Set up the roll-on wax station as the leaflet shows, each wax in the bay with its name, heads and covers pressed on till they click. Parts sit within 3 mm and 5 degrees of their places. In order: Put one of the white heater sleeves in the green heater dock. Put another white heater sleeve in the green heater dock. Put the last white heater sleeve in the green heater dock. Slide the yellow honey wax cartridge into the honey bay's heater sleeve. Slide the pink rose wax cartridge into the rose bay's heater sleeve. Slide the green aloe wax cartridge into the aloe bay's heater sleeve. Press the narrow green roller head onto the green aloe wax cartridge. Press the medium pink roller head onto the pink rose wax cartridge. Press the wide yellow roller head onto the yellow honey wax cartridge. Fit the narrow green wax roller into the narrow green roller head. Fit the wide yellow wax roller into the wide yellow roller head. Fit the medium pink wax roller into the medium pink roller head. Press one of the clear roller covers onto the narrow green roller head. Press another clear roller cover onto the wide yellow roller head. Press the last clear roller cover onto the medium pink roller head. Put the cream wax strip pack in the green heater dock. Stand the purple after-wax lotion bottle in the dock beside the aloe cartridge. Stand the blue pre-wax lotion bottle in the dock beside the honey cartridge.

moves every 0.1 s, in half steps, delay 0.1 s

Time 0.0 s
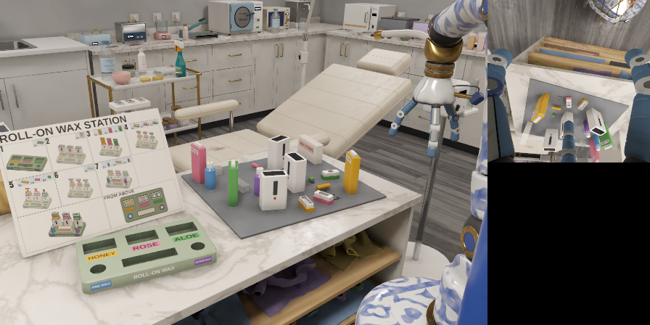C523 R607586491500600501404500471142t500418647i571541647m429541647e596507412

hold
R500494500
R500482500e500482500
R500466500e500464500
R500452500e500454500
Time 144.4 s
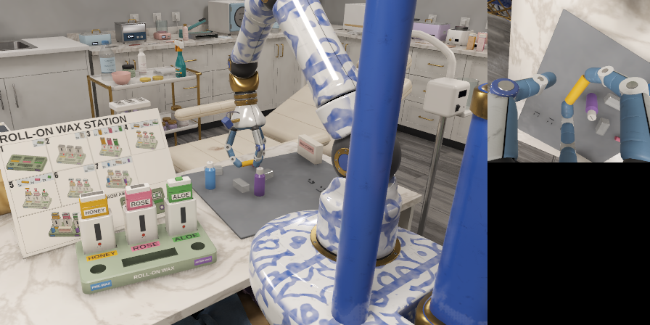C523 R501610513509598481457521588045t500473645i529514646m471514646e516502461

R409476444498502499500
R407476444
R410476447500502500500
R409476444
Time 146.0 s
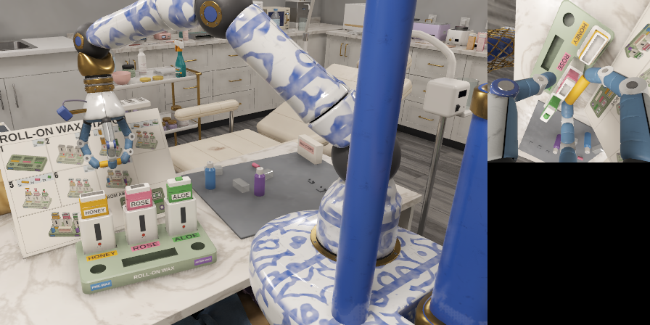C523 R426592468509598481461521590045t500473645i529514646m471514646e490513442

R473542486
R493528495
R499510497
hold
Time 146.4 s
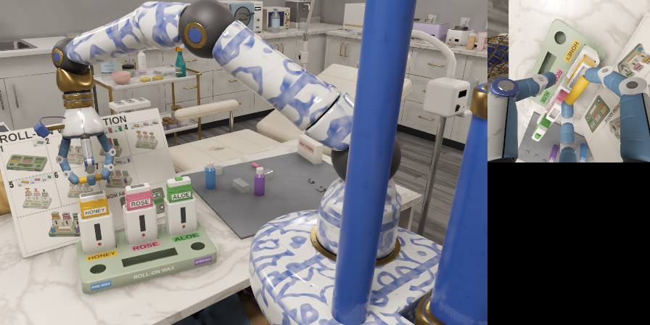C523 R418599463508598480462522590045t500473645i529514646m472514646e485520442

hold
R501500503
hold
R501500503
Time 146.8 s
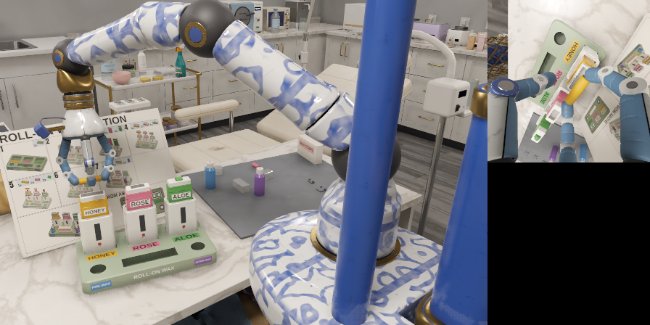C523 R418599463508598480462521590045t500473645i529514646m472514646e485520442

R501500503
hold
hold
hold
R501512498
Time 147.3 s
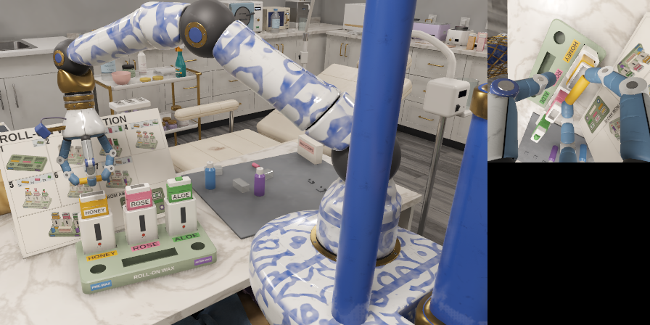C523 R418599464508598480462521590045t500473645i529514646m472514646e485520442

R500524496
R499528497
R501522498
R500516500
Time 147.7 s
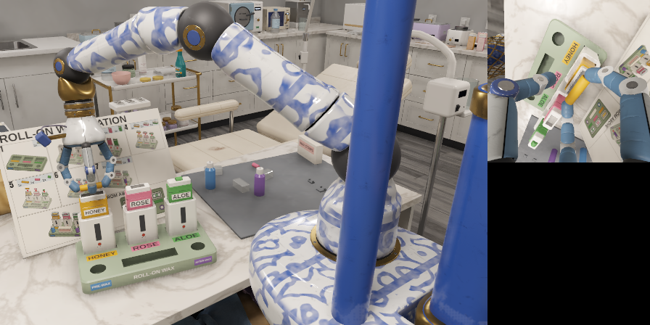C523 R418604463508598480462521590045t500473645i529514646m472514646e484521442

R500512500e494504493
R500506500
hold
hold
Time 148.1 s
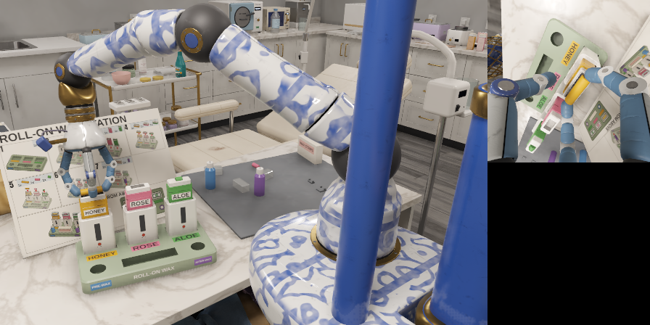C523 R418606463508598480462521590044t500473645i529514646m472514646e483522441

hold
Rt500498500i494499498m505500499
Rt500493501i499502499m500503500
Rt500487501i505505500m494506501
Rt500487501i506506500m493507501
Ri506505501m492507501
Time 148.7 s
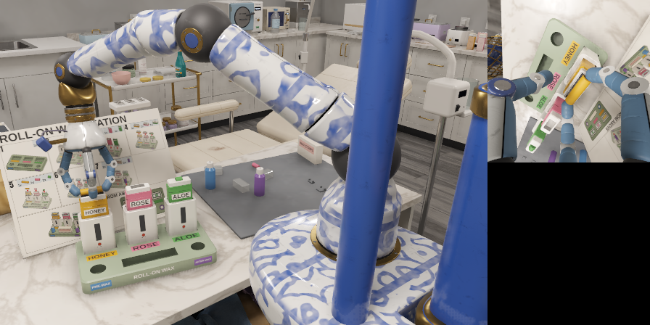C523 R418606463508598480462521590055t500464646i532517646m469517646e483522441

Rm496503501
Ri501501500m498501500
hold
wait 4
R500488500
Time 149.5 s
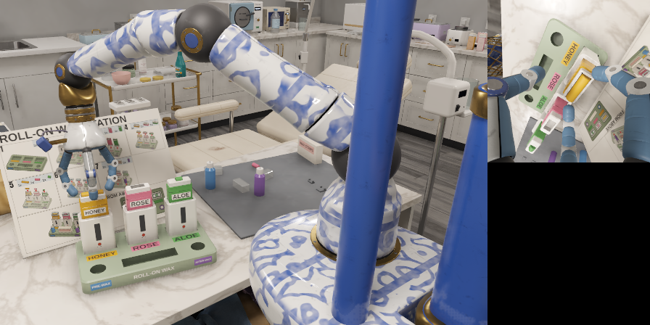C523 R418606463508598480462521590067t500458646i536521646m464521646e483522441

R500468500
R500452500
R500450500
R502464501
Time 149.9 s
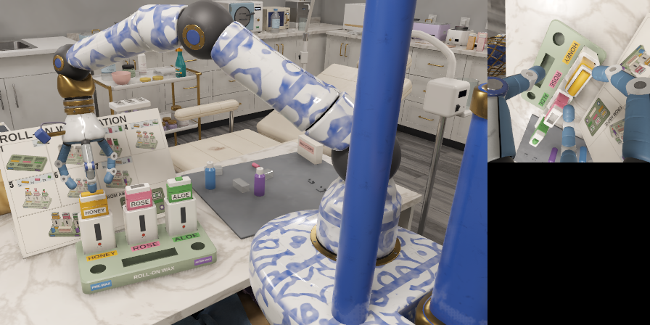C523 R418599463508598480462521590067t500458646i536521646m464521646e485519441

R502482501
R500496500
hold
hold
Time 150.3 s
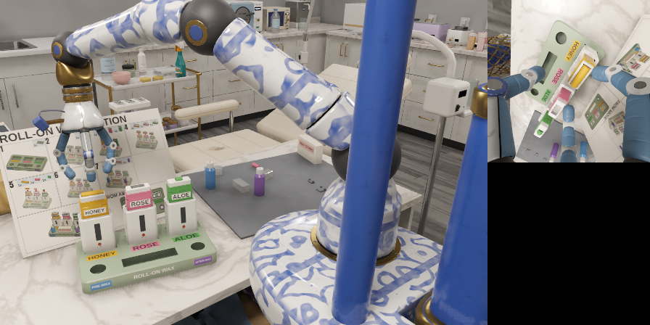C523 R418595463508598480462521590067t500458646i536521646m464521646e485519441

hold
hold
R501500498
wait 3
B500498500
B500489500
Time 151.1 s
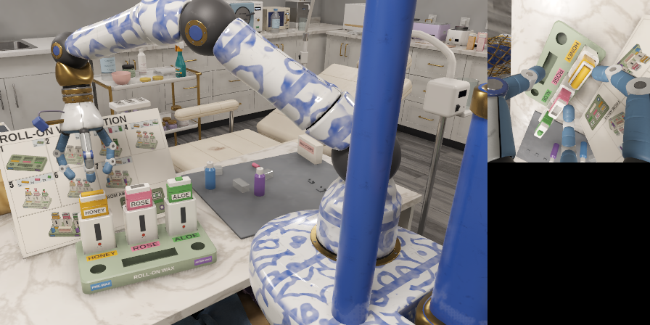C523 R418596463508598480462521590067t500458646i536521646m464521646e485519441

R500498500 B499477500
B498465500
B498456500
B498449500
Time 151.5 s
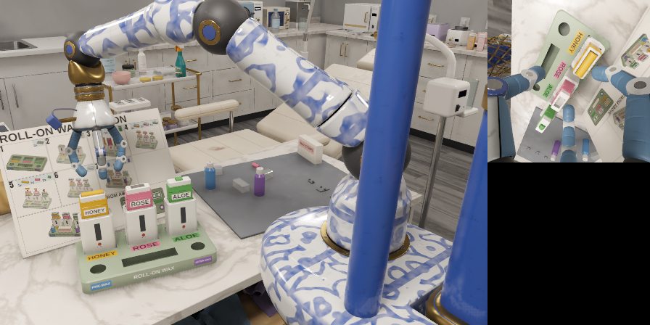C523 R427596469508598480462521590067t500458646i536521646m464521646e496519449

B498445500
B498441501
B498442501
B498445500
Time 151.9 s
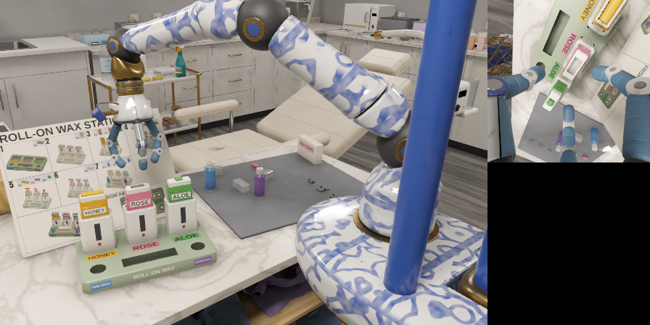C523 R447596482508598480462521590067t500458646i536521646m464521646e516519462

R500500500 B498452500
B499460500
B499471500
B499483500
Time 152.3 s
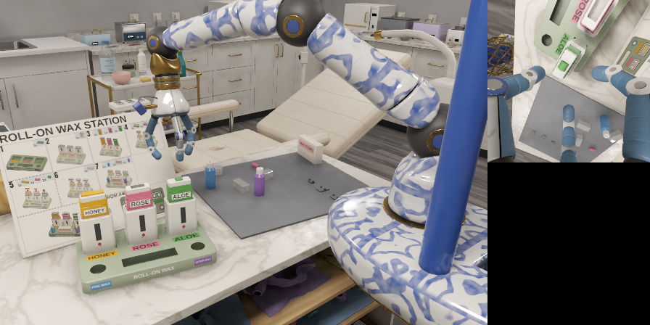C523 R461595492508598480462521590067t500458646i536521646m464521646e528519470

hold
hold
hold
hold
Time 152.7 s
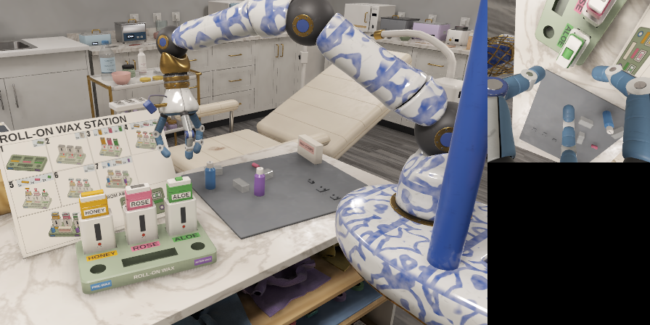C523 R464596494508598480462521590067t500458646i536521646m464521646e531519472

hold
hold
hold
hold
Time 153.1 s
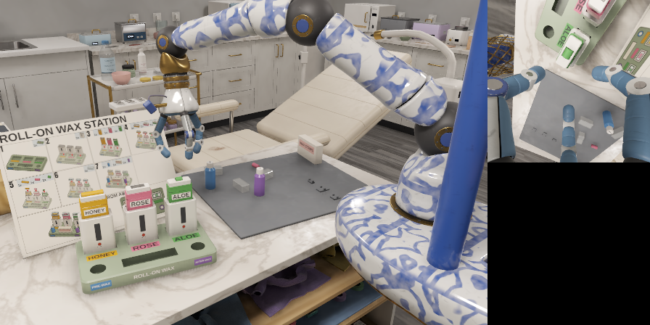C523 R464596494508598480462521590067t500458646i536521646m464521646e531519472

R509506519500490500500t500504500i496498500m504498500
R518514539501480498500
R527520558501472498500t500504500i496498500m504498500
R533524569501466498500t500504500i496498500m504497500
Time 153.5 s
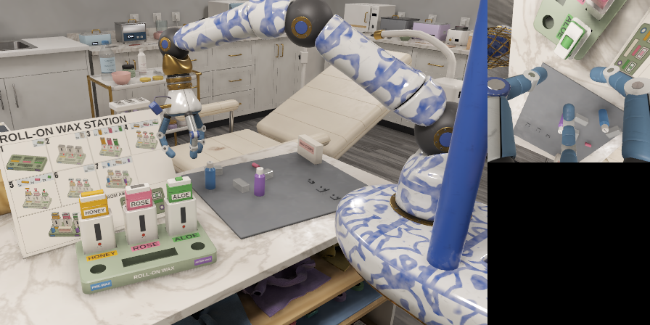C523 R467598499510598481453521586061t500462646i533519646m466520647e531520474

R537526575501462498500t500500501i500499500m501499500
R536528577501462498500t500503500i495497499m505497499
R536526577503462499500t500502500i499499500m502499500
R535526574503462499500i497499500m503499500
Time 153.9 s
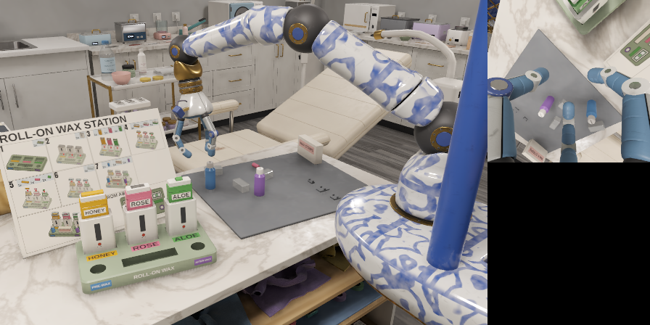C523 R474603515516598485432522570054t500464647i530517646m470517646e532524482

R535526574503460499500t500506499i494497499m507496499
R537528575503462497500t500502500i499499500m502499500
R537526575503462497500t500500501i502501500m499501500
R536526573503462499500t500498501i503502501
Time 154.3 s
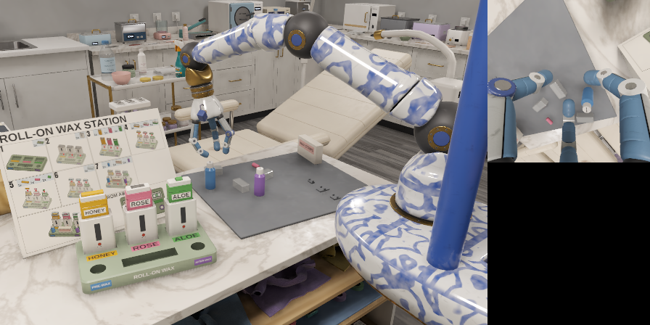C523 R483610533521598493414522546047t500468646i527516646m474515646e533529490

R535526574503462499500
R537526575503462499500
R537526575503462499500
R535526574504462502500
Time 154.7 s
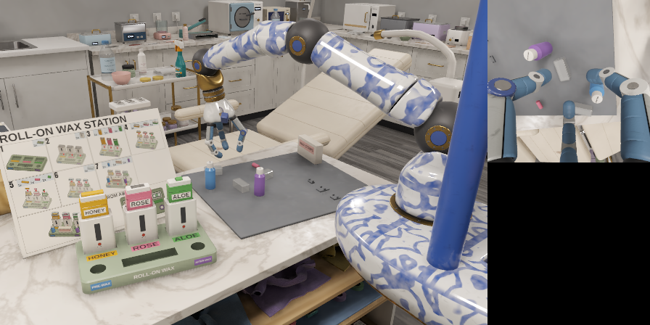C523 R491615549523597500405522521051t500467647i529517647m471517646e536533497

R537528575504462502500
R538526573504462500500
R537526575504462500500
R535526574504462502500
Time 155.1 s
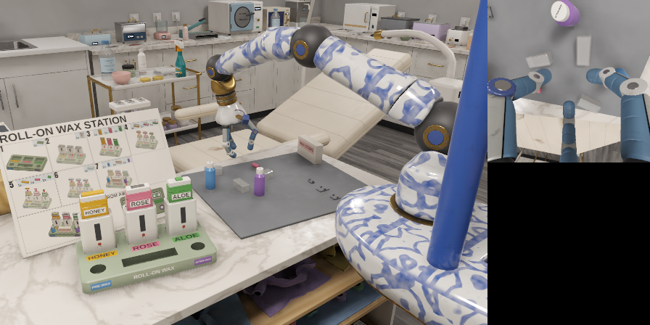C523 R499621565521597509403522494051t500467647i529517647m471517646e540537504

R535526574504462502500
R536526573504462502500
R537528575504462502500
R535530574504462502500
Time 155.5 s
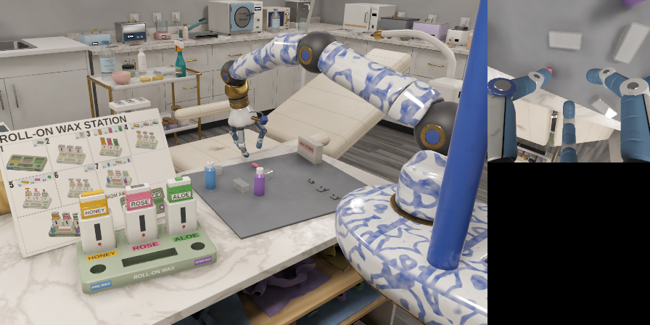C523 R506626579518597515407522470051t500467647i529517647m471517646e543540510

R536536573504462502500
R533540569504464502500
R527544553504474502500
R515542531502484501500
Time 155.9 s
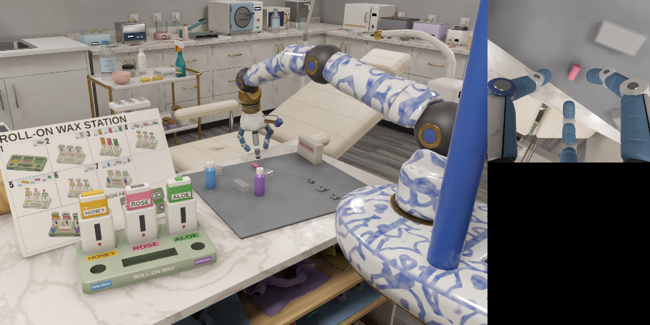C523 R513634594513597520418522447051t500467647i529517647m471517646e549548517

R505528513
R500510504
hold
hold
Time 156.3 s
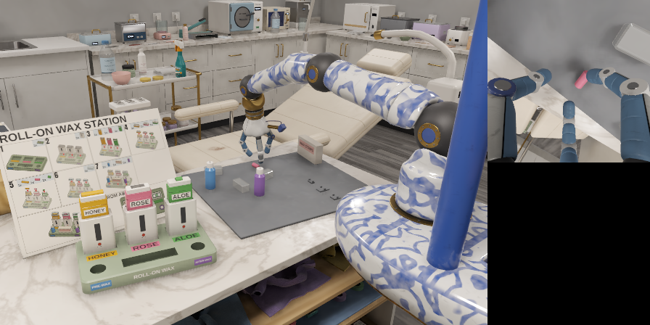C523 R514639597512597522421522443051t500467647i529517647m471517646e551554520

R498510495
R497520492500502500500
R499526493
R499526497
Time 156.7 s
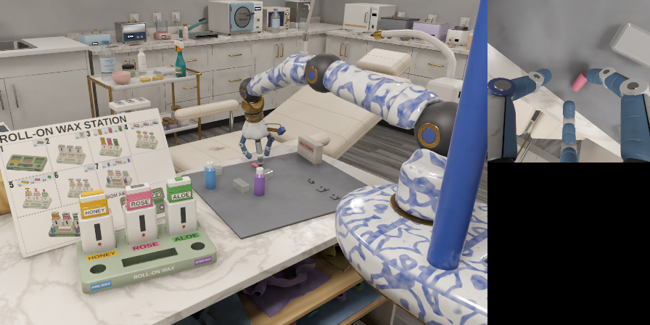C523 R514642596512597521420522444051t500467647i529517647m471517646e550555519

R500522500
R500516500
hold
hold
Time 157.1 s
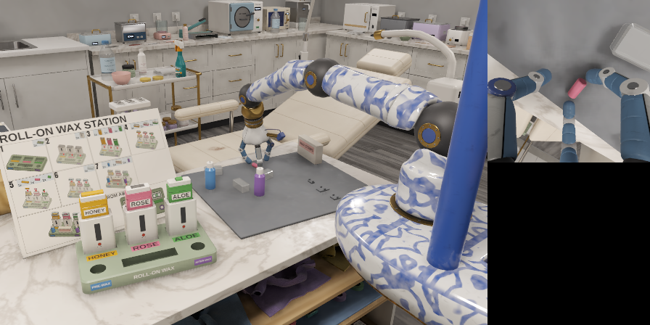C523 R514645596512597521420522444050t500467647i529517646m471517646e550557520

hold
R499504502t500507500i496498501m504497501
R499506502t500512500i491495501m509494501
Rt500506499i491495500m510494500
Rt500506499i496498500m505497499
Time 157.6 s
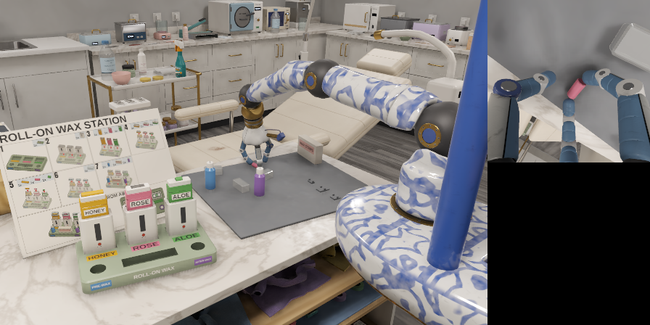C523 R514646596512597521420522444037t500475647i523513646m476514647e550558520

Rt500502499m502499499
Rt500505499i496499499m506497498
Rt500505499i494497498m508496497
Rt500504499m508496497
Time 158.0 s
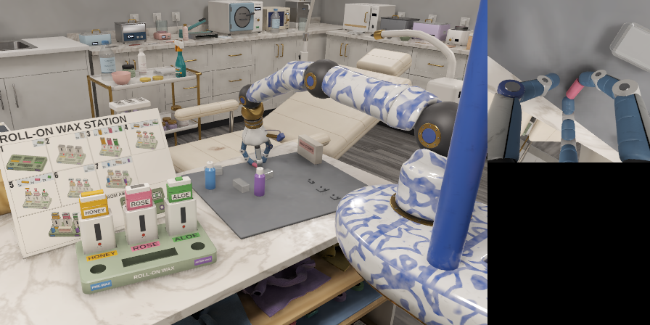C523 R514646596512597521420522444029t500480646i521511646m479511647e550558520

hold
hold
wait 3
R502498501
R502488501
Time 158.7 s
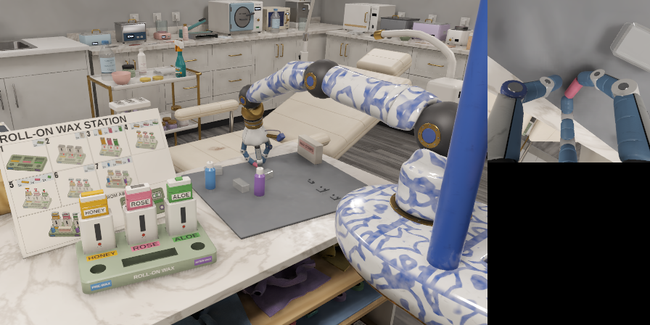C523 R514646596512597521420522444027t500482645i521509646m479509646e550558520

R500474500
R498462499
R500462500
R500474500
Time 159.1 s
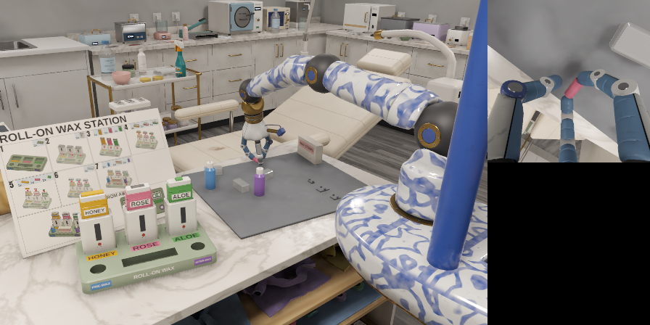C523 R514640596512597522420522444027t500482645i521509646m479509646e550554519

hold
R500498500
hold
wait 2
R490482483500496500500
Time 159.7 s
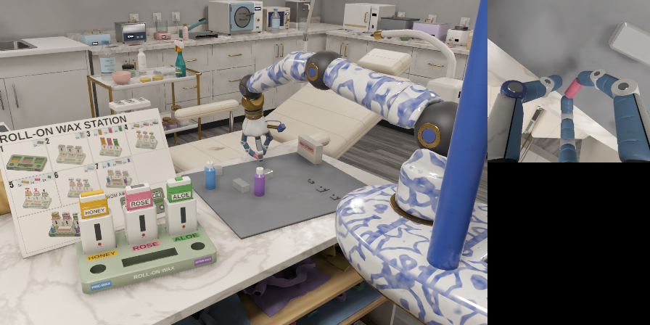C523 R514638596512597521420522444027t500482645i521509646m479509646e550552519

R477466464500488500500
R464458438500480500500
R453462423500476500500
R447464413500474500500
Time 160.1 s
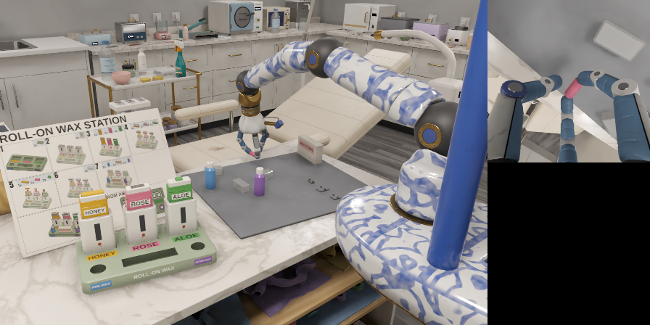C523 R509633589510597523425522438027t500482645i521509646m479509646e549542515

R447466411500472500500
R447468411498470499500
R445468410498472499500
R445468410498472499500e487458450
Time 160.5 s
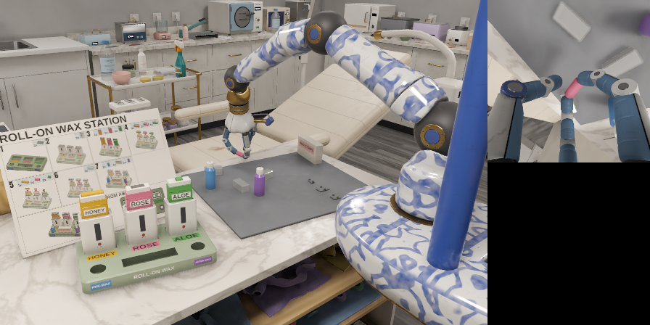C523 R498626571505597525439523424027t500482645i521509646m479509646e546528505

R445468410498472499500e489462451
R447468411498472499500e491466457
R447470413498472499500e492472459
R447470413500472500500
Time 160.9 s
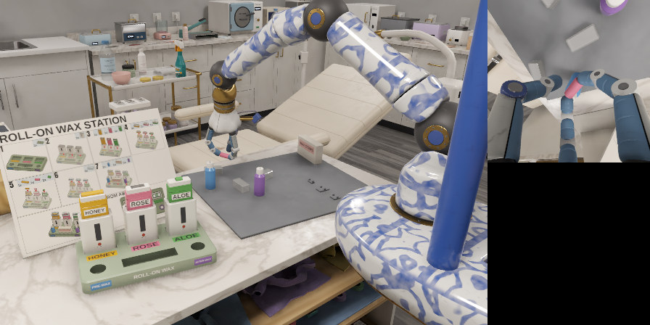C523 R485618550499597525458523412027t500482645i521509646m479509646e543518493

R445468410500470500500
R447468413498470499500
R445470410497472501500
R445468412499472502500
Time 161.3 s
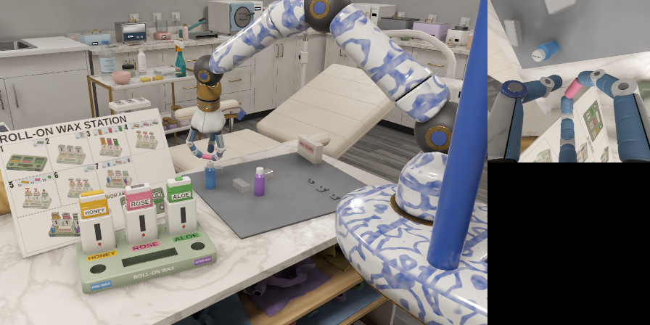C523 R474613533495597525475523406027t500482645i521509646m479509646e542514486

R447468411500472500500
R445468410500472500500
R445470410500472500500
R445468412500470500500
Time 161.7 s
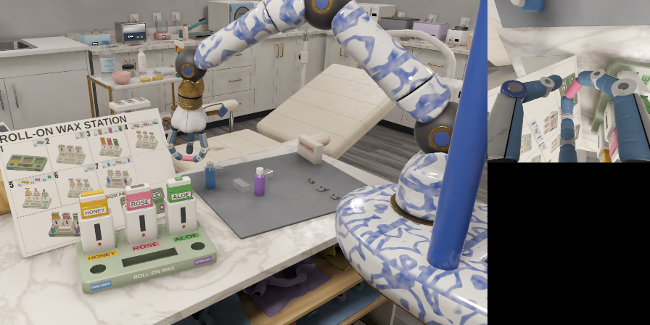C523 R461605512489597523498523403027t500482645i521509646m479509646e539512478

R447468413498470499500
R445470412497472501500
R445472412499472502500
R445478412500472500500
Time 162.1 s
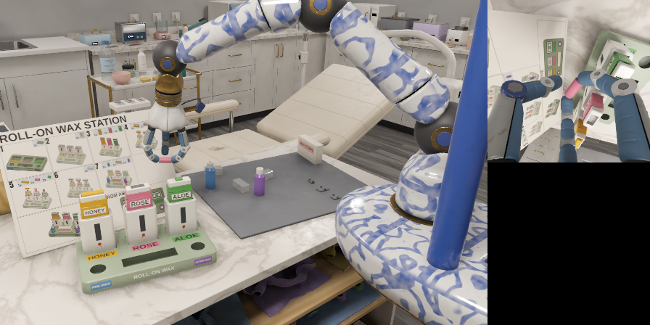C523 R449599493485597520518522404027t500482645i521509646m479509646e535514472

R449486416500472500500
R460504437499478502500
R476518461499488502500
R490516483
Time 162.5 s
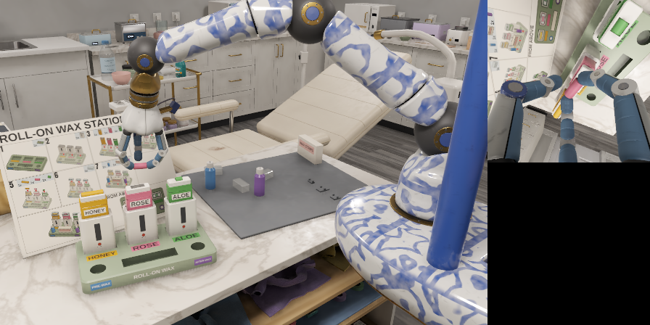C523 R440597478481597517535522409027t500482645i521509646m479509646e530519467

R496508494500498500500
hold
hold
hold
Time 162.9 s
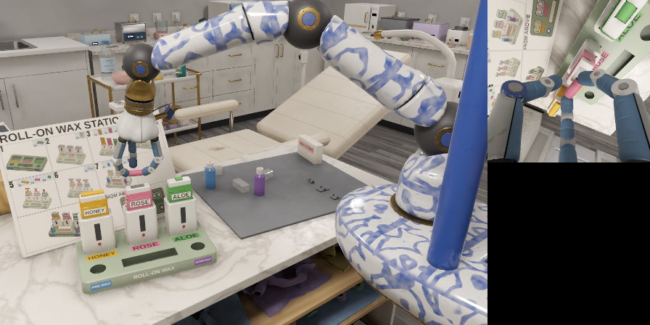C523 R439599477481597517536522409027t500482645i521509646m479509646e529520467

hold
R502498501
hold
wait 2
R504514502498498504500
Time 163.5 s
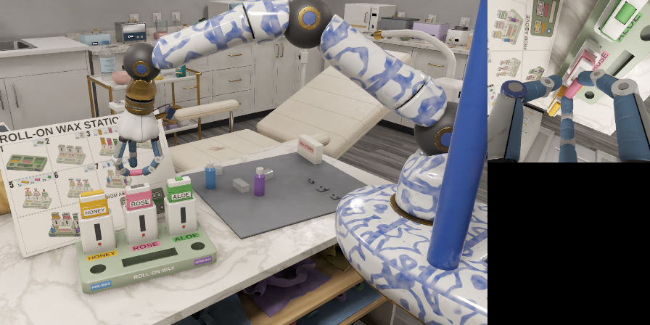C523 R439599477481597517536522409027t500482645i521509646m479509646e530519467

R504528502498496505500
R504530502
R502524501
R502518501
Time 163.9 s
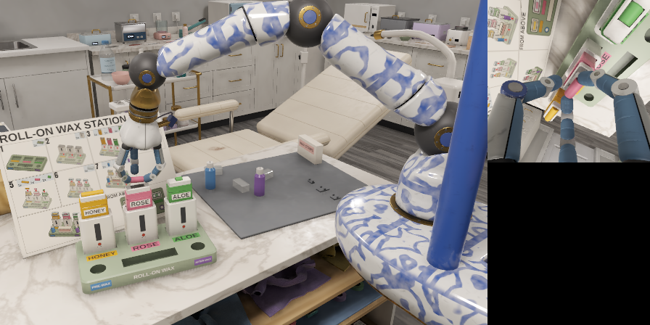C523 R439604477479596515537522410027t500482645i521509646m479509646e530519468

R500512500
R500506500
hold
hold
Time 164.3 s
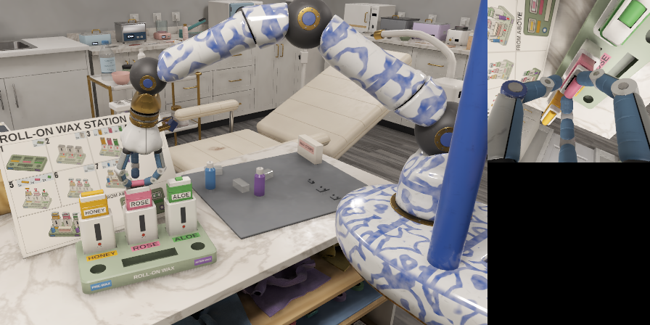C523 R439606477479597515537522410026t500482645i521508645m479509646e530520468

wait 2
Rt500497500i498503500m504501499
Rt500490501i504506501m497505500
Rt500486502i508508502m493508501
Rt500488501i509509502m493507500
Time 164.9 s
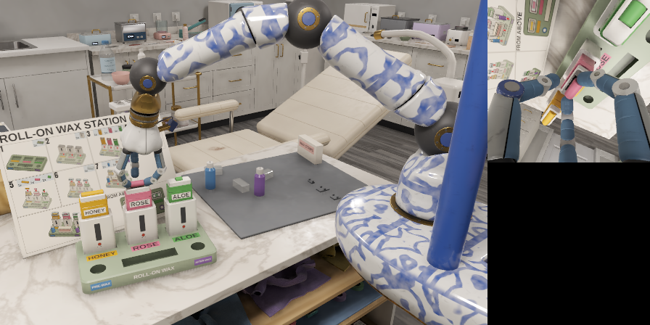C523 R439606477479597515537522410036t500473646i521510644m476513646e530520468

Ri510509503m494505500
Ri511509503m497502500
Ri512509503
Ri512509504
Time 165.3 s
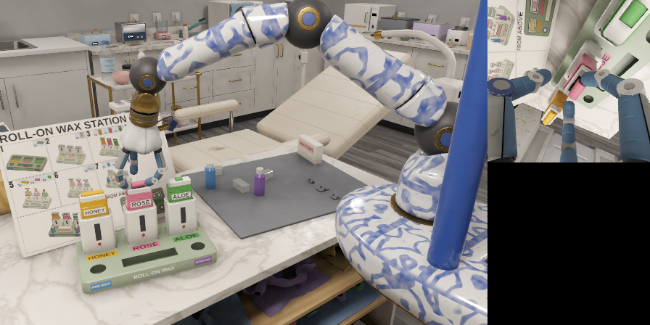C523 R439605477479596515537522410047t500467646i524514644m471517647e530520468

Ri513509504
Ri513509504
Ri514510504
R502506501
